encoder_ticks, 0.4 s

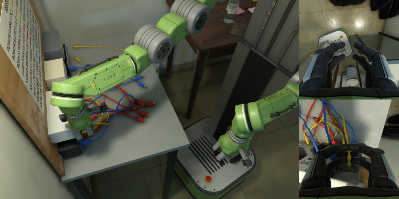R joints -11 51 16 30 121 130 67, 658 -132 131, -6 -22 -97, 25 94 -23, 0, tips 19 -5 130, 18 5 130, -18 9 128, -18 -10 128. L joints 0 -60 61 105 131 133 -70, 276 199 51, 1 -1 -100, 94 -35 1, 20, tips 18 18 147, 18 -18 147, -18 -18 147, -18 18 147. Torso joints 700. Base. Camera 708 364 841, -34 -53 -78, -84 54 0
1919,2633,2230,2389,3427,3524,2815,0,19,-5,130,18,5,130,-18,9,128,-18,-10,128,2054,1362,2744,3238,3541,3562,1249,20,18,18,147,18,-18,147,-18,-18,147,-18,18,147,700,0,0,2048

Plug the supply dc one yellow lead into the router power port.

1920,2623,2243,2394,3422,3531,2805,0,18,17,109,18,-29,95,-18,-23,98,-18,23,99,2053,1363,2745,3236,3540,3564,1249,20,18,17,147,18,-18,147,-18,-17,147,-18,18,147,700,0,0,2048
